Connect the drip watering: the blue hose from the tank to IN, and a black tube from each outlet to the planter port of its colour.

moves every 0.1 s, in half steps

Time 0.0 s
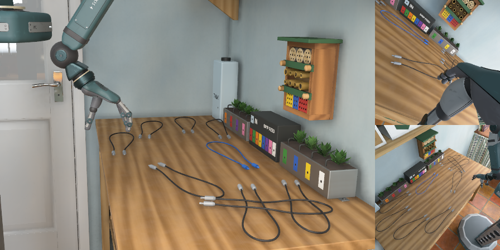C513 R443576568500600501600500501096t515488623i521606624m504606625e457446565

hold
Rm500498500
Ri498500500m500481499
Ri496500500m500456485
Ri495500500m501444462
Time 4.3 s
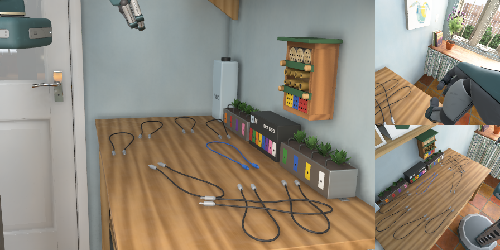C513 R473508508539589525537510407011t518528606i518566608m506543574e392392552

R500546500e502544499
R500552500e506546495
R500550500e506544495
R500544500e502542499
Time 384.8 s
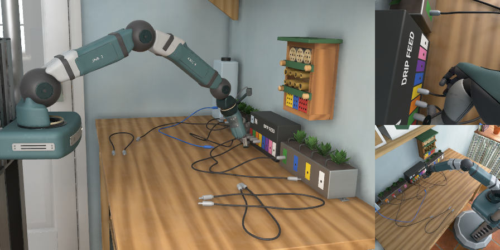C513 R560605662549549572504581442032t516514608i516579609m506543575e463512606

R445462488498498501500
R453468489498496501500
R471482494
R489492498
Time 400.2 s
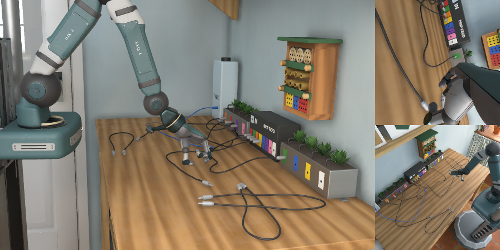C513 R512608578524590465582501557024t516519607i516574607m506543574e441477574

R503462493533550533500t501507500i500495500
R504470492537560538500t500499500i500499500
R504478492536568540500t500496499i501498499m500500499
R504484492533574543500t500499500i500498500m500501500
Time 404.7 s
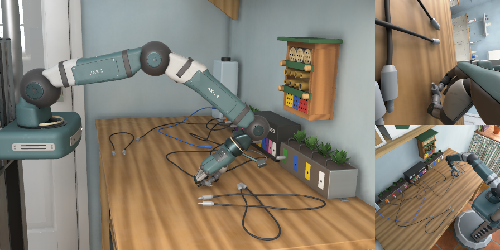C513 R515622573470585544418500442002t518534606i518558607m506543572e478527570

R500498500504496495500t501509496i502491496m500500497
R500492500512490486500m500500497
R499488498521480478500m500500497
R499482498527472469500t500506497i500493497m500500497
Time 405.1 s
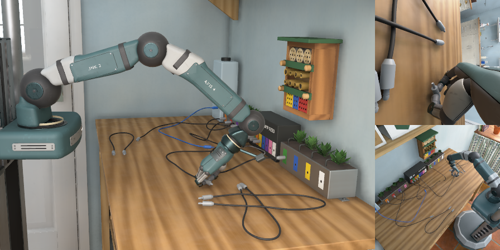C513 R515621573475583550426516435001t518535606i519558607m506543569e476520569

R499480498528466463500t500503498i500496498m500500497
R499480498526460461500t500504498i500495497m500500497
R499484498525458460500t500506497i501494497m500500497
R500486500521456460500t500507497i501493496m500500497
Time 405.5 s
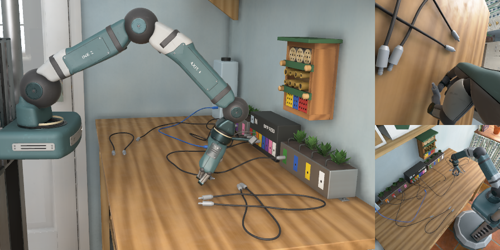C513 R515617573482579559455547424002t518534606i518558607m506544565e468504567

R500488500518454460500t501508496i502492496m500501498
R500492500514452461500t501509496i502491495
R500494500509452461500m500501499
R500498500506450461500t501511495i502490494
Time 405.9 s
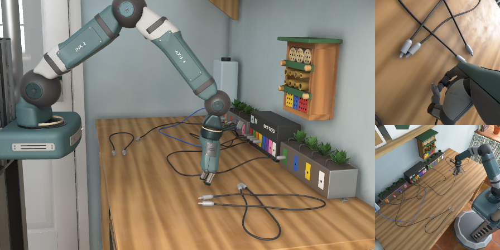C513 R515615573483578561493561421002t518534606i519558607m506544563e460494567

R500500500502450462500
R500502500499450461500
R502504499495450462500
R502508499493450463500
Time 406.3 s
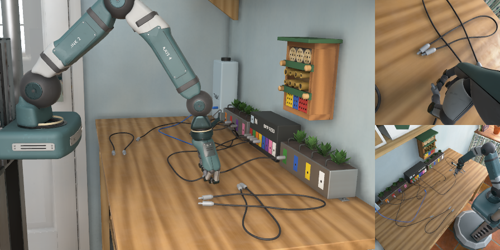C513 R515616573484583553543555428001t518535606i521558608m506545563e455488567

R503510500489450464500
R501512502486452463500
R501514502483452463500
R500516500480452462500
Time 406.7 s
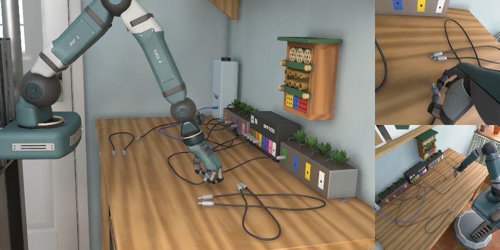C513 R516619572490592539577532445001t518535606i521558608m506545563e453486567

R502516499479456464500t501508496i499490495
R501516502478460466500t501510495i499489494
R501516502479466471500
R500516503482474478500
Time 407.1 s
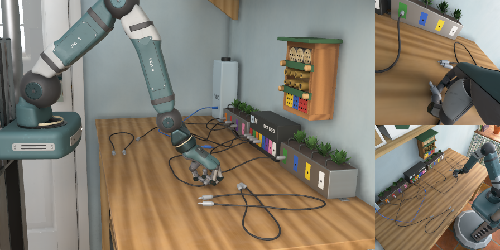C513 R517622572503597523594505466001t519535606i518557607m506545563e455488567

R501510502488484487500
R500506500495494494500
hold
hold
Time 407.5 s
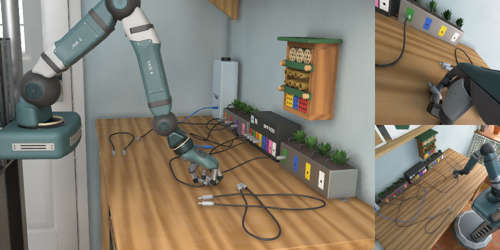C513 R517623571507598519596499471001t520535605i519557607m506545563e456489567

R501506502509512496500t499508497i502492496
R501506502520524490500t499506498i502493497
R498506501530536483500t499505498i501495497
R498506501538542478500t499504499i500495498
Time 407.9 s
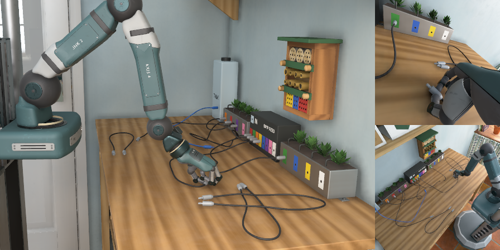C513 R517623572520593531589497454001t519535605i519557607m506545563e457490567

R498508501541542471500i500496498
R500508500543540467500t499503499
R500506500540534464500i501496498
R500506500539528465500t499502499i500497498m500500501
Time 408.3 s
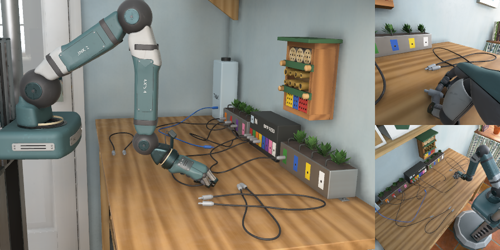C513 R518623572546576545574494433002t518535606i519557607m506545563e464498566

R500506500532520469500
R500504500525514477500t500502500m500500502
R500504500515508487500t500503499i500497499
hold
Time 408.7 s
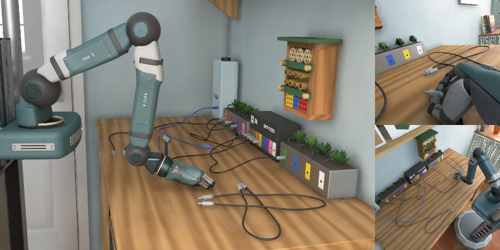C513 R518622573563559551566495425002t518534606i518558607m506545564e470507566

Rt500503499
Rm500500501
Rt500505498i501495498m500499502
Rt501514493i502487493m500499503
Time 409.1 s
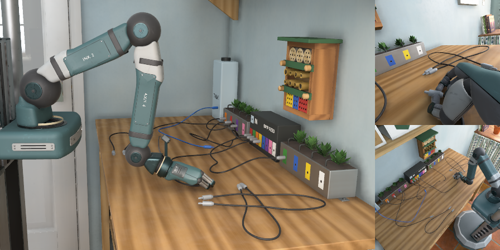C513 R518622573563559551566494425002t518535606i518558608m506544564e470508566

Rt503522486i505480486m500500502
Rt504526482i504476481m500501500
Rt504527481i499477482m500501498
Ri504475480m500501498
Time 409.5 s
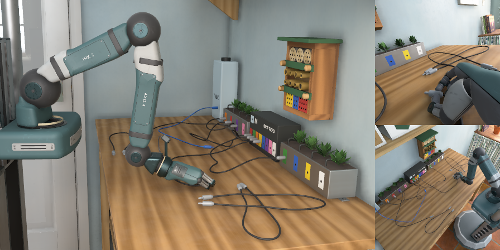C513 R518622573563558551566494425001t518536606i519558609m506545565e470507566

R503502500m500500498
R506482501
R514460499504502502500
R539446499510504507500t503526482i506475481
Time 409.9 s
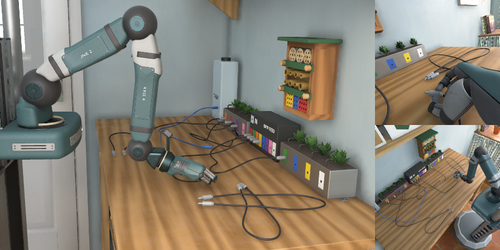C513 R520617573563558551565497424000t518536606i518558609m506545563e467503566

R565444498515506514500t503522485i505478484m500501498
R584452497518510519500t502519488i504481487
R590464495521512522500t503518489i504482488
R590478495524514527500t503520487i504480486
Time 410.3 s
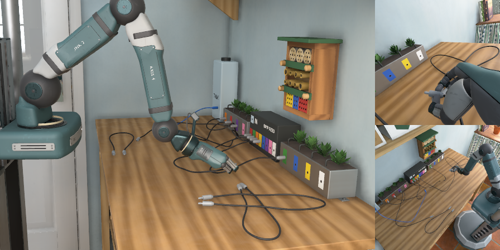C513 R537608572559559555559516421001t517536607i518558609m506546561e459492567

R590490495524518530500t504522485i505478483m500500501
R590498495525520531500t504525482i506476481
R590502495523522532500t504527480i506474478
R589504493523522532500
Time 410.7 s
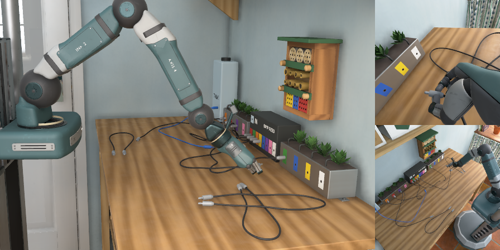C513 R556608572553561558540542419001t517536607i518558609m506546562e460494567

R586506493519522530500
R583508495517520527500
R579512497514518522500
R571516503509512516500
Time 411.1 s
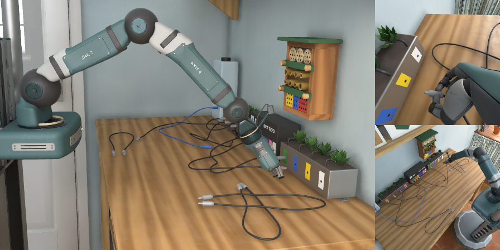C513 R571609572550564558522556420001t517536607i518558609m506546562e468505567

R561520506504506509500
R550520508
R540518508
R523512505
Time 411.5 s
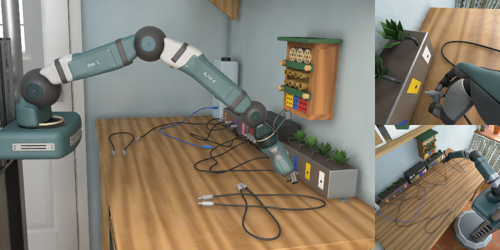C513 R583614574549565558517559421001t517536607i518558609m506546562e474517568

Rt504524483i505477482
R500500500499500498500t504520486i505480485m500500498
Rt503517490i504483489
R500500500502502499500t503514492i503486491m500500499
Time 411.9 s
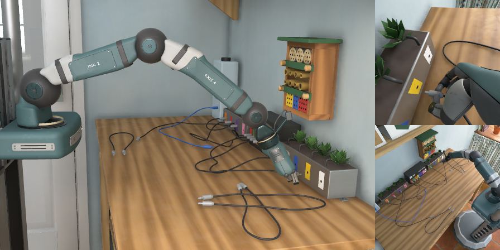C513 R583614574549565559518558421001t517536607i518558609m506546561e475518568

R504496499510516493500t502514492m500500501
R510494500516528488500
R513496501513522491500
R514498502
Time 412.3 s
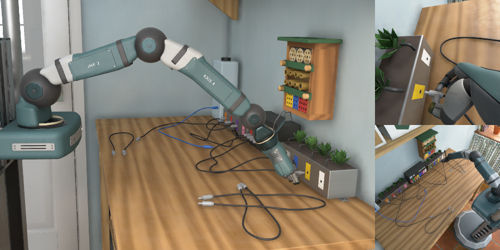C513 R586613574560556556510564424001t517536607i518558609m506546562e475518569

R511500502
R506500501500500500500
hold
hold
R503500500499498498500
